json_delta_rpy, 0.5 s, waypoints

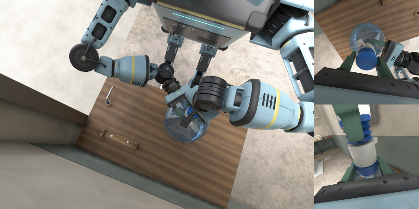R 407 98 322, 60 79 -13, 80 -61 2, 58. L 406 97 406, 1 1 -100, -58 -82 -1, 61. Base. Camera 578 15 1053, -22 -8 -97, -34 94 0

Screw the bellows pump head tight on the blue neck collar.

{"right": {"position": {"x": 0.0, "y": 0.0, "z": -1.9}, "rotation": {"roll": -0.2, "pitch": 0.1, "yaw": -0.2}, "grip": 0.44}, "left": {"position": {"x": 0.1, "y": 0.1, "z": -0.2}, "rotation": {"roll": 0.0, "pitch": 0.0, "yaw": -9.4}, "grip": 0.44}}
